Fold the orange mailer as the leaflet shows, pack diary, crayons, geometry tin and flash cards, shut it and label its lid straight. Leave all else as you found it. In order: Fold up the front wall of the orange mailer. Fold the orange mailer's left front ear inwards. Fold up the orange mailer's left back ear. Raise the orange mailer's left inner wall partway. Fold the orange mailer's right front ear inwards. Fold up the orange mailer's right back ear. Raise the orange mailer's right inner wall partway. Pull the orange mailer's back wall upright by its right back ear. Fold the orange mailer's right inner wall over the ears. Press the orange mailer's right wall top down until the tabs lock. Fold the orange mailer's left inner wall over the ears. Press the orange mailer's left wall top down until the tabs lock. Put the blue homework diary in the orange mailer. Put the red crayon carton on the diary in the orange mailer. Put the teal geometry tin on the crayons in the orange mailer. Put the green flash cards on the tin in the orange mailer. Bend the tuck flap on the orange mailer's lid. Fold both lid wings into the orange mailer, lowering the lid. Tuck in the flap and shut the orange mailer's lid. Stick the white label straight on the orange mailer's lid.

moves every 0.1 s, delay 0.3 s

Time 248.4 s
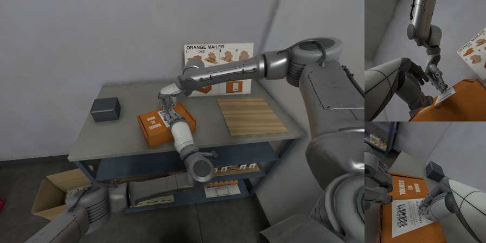C543 R485615387500600500402500520000t518549632i524556635m506551633r489555631e585540348 L491608359459547578522588458042t514478634i525420636m506420636r488419632e436618284 E481543

R500512500t505522489i497485493m499496498 L457485471t498512500i500489500m500489500r500489500e469513472
R501510500t503514493i498490496m499499499 L459485473t498511500i500489500m500489500r500489499e475516466
R501502500t501505497i500495499m500501501 L472490482t498511499i500489500m500489500r500489499e487515472
R501493497t500497500i500500501m500504502 L487496493t498511499i500491500m500489500r500489500
R507491485i500501500 Lt499509499i500492500m500490500
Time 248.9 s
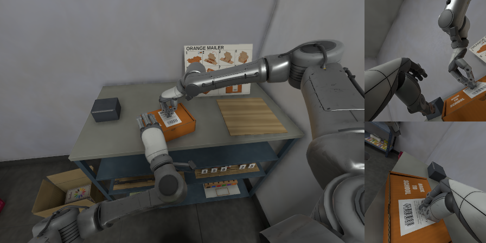C543 R485618387499600501402499520000t518548633i525554635m506550633r489555631e587541349 L470599345459547578522588458077t511496634i525402636m506402636r488402632e419626272 E481544

R514493472t500498500 Li500495499r500494500
R513501475m500501500e513496494 Li500497499
R505508488e503502499
R499513498i501502500 Li500496499
R498513500m501500500
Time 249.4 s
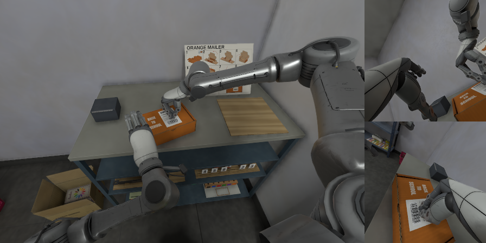C543 R490616380500600500402500520000t517543633i525553635m506554635r489555631e592539346 L466598341459547578522588458104t509510633i525391636m506388636r488388631e417630263 E481543

R500510499t501507498i500500499m501499500 L499500499
Rt504520492i498493496m500496498
Rt506531485i496486492m499492496
Rt507533484i496485491
hold
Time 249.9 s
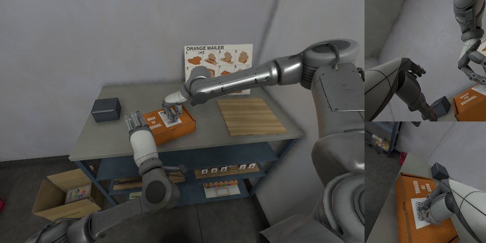C543 R490619380499600500402499520000t517542633i525552635m506553634r489555631e593540347 L465598341458547578522588459104t509510633i525388635m506387636r488387631e416630264 E481544

Rt506529486i495485492
Rt506529486
Rt503529486i495483492
Rt503529486
Rt503528486 L499499499
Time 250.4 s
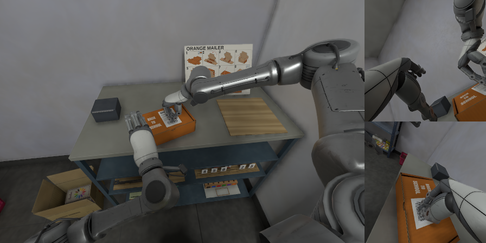C543 R490618380499600500402499520000t518548632i525553635m505549632r489555631e593540347 L465598342458547578521588458104t509510633i525388635m506387636r488387631e416630264 E481544

Rt505525487i495485493m501497499
Rt504517491i496490495m501499499
Rt502509495i499495498m501502501
Rt500500498i502498499m500504502
R500504499t499495501i502504502m500508504r500504501
R501491498t496476504i503525505m501528507r500519504
